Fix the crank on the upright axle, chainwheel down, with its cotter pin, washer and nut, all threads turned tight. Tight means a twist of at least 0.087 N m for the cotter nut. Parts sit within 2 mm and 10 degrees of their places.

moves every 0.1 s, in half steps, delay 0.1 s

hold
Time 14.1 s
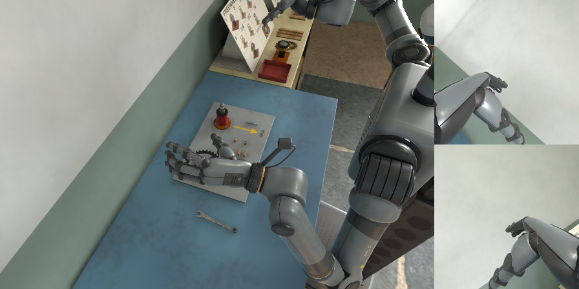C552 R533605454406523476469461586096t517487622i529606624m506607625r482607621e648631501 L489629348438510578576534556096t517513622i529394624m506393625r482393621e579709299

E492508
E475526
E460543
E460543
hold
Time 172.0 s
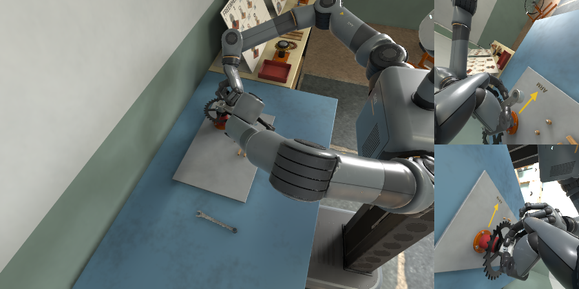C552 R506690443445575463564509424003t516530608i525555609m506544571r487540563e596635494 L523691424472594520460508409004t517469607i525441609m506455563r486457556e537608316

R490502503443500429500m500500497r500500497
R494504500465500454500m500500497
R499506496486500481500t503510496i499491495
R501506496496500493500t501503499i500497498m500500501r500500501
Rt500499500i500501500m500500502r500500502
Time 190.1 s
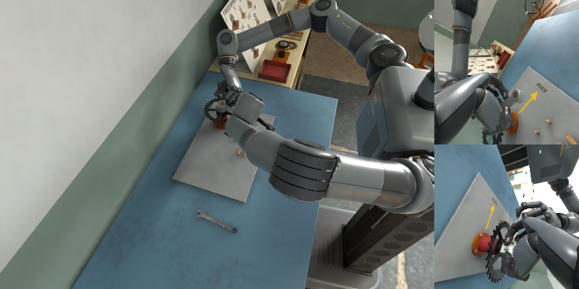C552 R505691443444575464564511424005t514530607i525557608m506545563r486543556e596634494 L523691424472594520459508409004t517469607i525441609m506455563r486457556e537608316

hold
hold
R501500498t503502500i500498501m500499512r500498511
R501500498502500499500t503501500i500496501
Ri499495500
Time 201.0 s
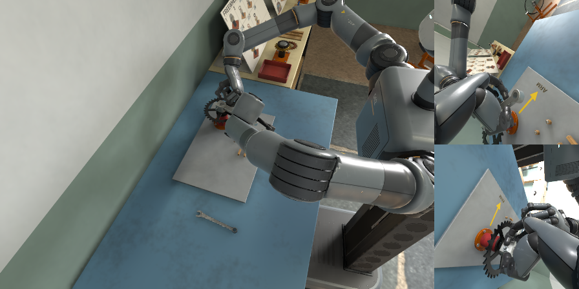C552 R505690443438572468562521425005t515530607i525558609m506545563r486543556e599633495 L523691424472594520459508409004t517469607i525441609m506455563r486457556e537608316

R501500498t503501500i500498500m500499512r500497510
Ri500495500
R501500498502500499500
R499502498t501505498i500498498m500500502
Rt502513495i500493495m500500498r500501499
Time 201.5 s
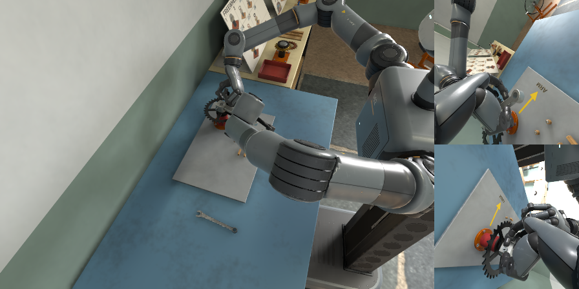C552 R506690443438572469562521425005t517529608i525555610m506544575r487540566e599632495 L523691424472594520459508409004t517469607i525441609m506455563r486457556e537608316

R498502501498500499500t502519491i499488491m500500497r500500497
R500500500497500497500t503520490i499486490m500500497r500500497
R498500501488500485500t503520490i499485490m500500497r500500497
R496500501478498471500t503520490m500500497r500500497
R496500501471498462500m500500497r500500497
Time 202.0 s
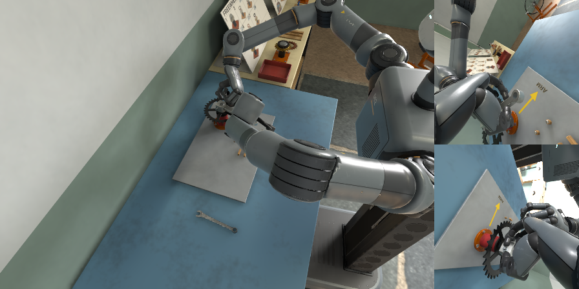C552 R505690443439573468563519424004t516530608i525556609m506544572r487540563e598633495 L523691424472594520459508409004t517469607i525441609m506455563r486457556e537608316

R496500501471500462500m500500497r500500497
R496500499471500462500i499484489m500500497r500501497
R496500499470498460500t505517492m500500497
R496500499469498461500i499484488m500500497r500501498
R497502497471500462500t506516493m500500497r500501499
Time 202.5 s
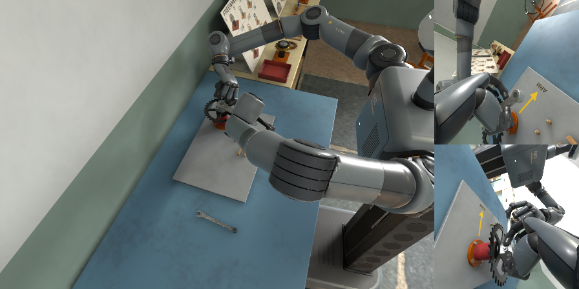C552 R505690444469578445561472426001t513533607i525556611m506544567r487541558e586642489 L523691424472594520459508409004t517469607i525441609m506455563r486457556e537608316

R499500496480500474500i499483487m500501498r500501499
Rr500501499
R500500494t507514495
hold
Rt506511496i499486490
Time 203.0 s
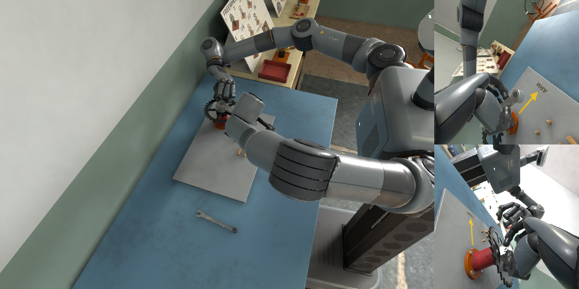C552 R505690444483573434554451432000t513534605i525556611m506545564r486542556e580648484 L523691424472594520459508409004t517469607i525441609m506455563r486457556e537608316

Rt502504499i499494496
R500500494499498498500t500499500i500501500
R500500494500498500500t500499500i500502500
R500500494502500501500t500498500i500503500
R498500494503500503500t500498500i500503500
R499500496506500507500
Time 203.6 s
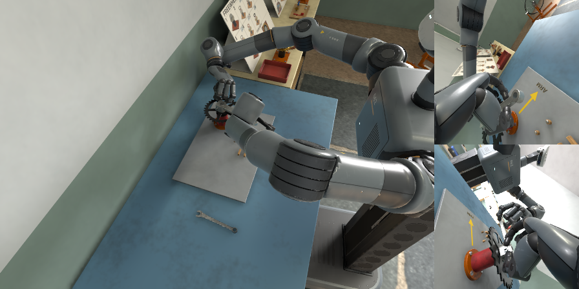C552 R505690443483573434554451432003t513532605i525557610m506545564r486542556e580648484 L523691424472594520459508409004t517469607i525441609m506455563r486457556e537608316

R501500496525500530500
R505500495545500558500i500503501e565430549 Le500500500
R507498494557500572500t500502500i500503502
R506500492557500571500t500503500
R503498495536500548500t500505500
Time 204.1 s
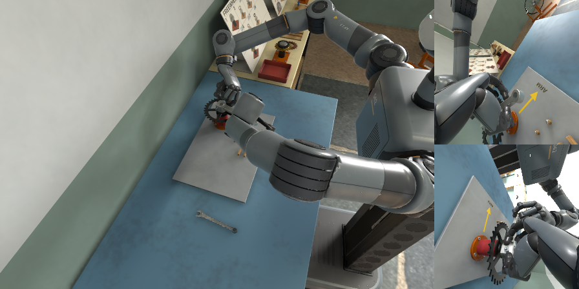C552 R505691443450577460564502424006t512530606i525560610m506545564r486543556e592637492 L523691424472594520460508409004t517469607i525441609m506455563r486457556e537608316

R501496496514500519500t500505498
Rt500507497i500500501
hold
R500498494500498500500t505503499i500495498m500499511r500498510
Rt505501500i499492498
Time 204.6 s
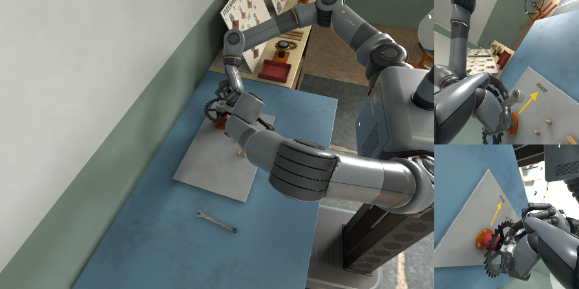C552 R505690444438572469562521425005t512531607i525560611m506545564r486542557e599632495 L523691424472594520459508409004t517469607i525441609m506455563r486457556e537608316

R500500494502498499500i499492498
Rt502504499i500497498
Rt502512495i500493495m500500499r500500499
Rt502519491i499488491m500500497r500500497
R498500499498500499500t503520490i499486490
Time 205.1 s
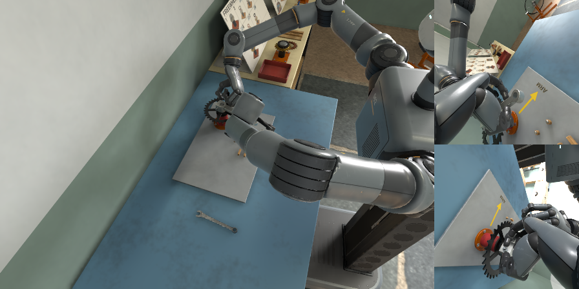C552 R505690443438572469563522426004t516529608i525556610m506544574r487541566e599632495 L523691424472594520459508409004t517469607i525441609m506455563r486457556e537608316

R498500499492500492500t503521490i499485490m500500497r500500497
R498500499487500483500m500500497r500500497
R498500499486500479500m500500497
R498500499483500478500m500500497r500500497
R498500499483498478500i499484489m500500497
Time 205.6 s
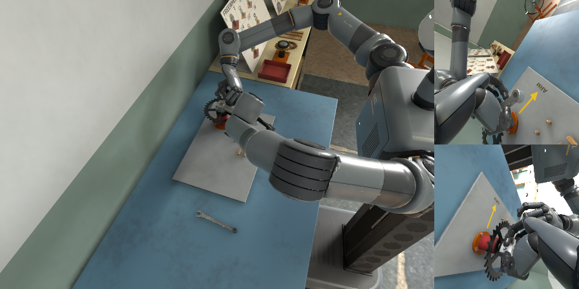C552 R505690443447576462564507424003t515531608i525556610m506544569r487541561e596634494 L523691424472594520459508409004t517469607i525441609m506455563r486457556e537608316

R498500499483498478500m500500497r500501497
R497500497483500478500m500500497
R497500497484500480500t505518491r500501498
R497500497490498486500m500501498r500501499
Rr500501499
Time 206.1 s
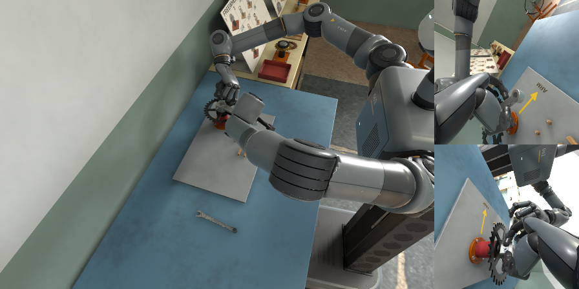C552 R505690444461578451564484425001t513533607i525556611m506544565r487542557e589639491 L523691424472594520459508409004t517469607i525441609m506455563r486457556e537608316

R499498496499500498500t506517492i499483488
hold
Rt505514494i499486491
Rt502505498i500494497
R498500494t500499500i500501500
Ri500502500
R499500496t500498500i500503500
Rt500498500i500503500
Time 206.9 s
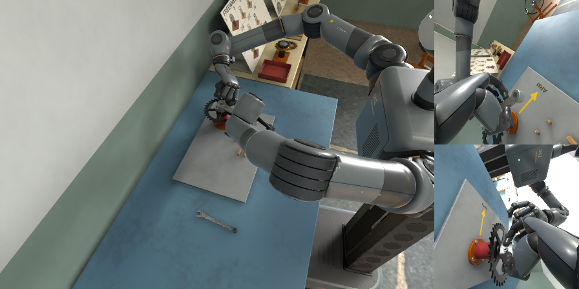C552 R505690443463578449563481425003t513532607i525556610m506545564r486543557e588640490 L523691424472594520459508409004t517469607i525441609m506455563r486457556e537608316

R499500496503500503500t500498500
R501500496513500517500i500503501
R501500496525500532500
R503500495532500541500t500501500i500504502
R503500495532500541500t500501500
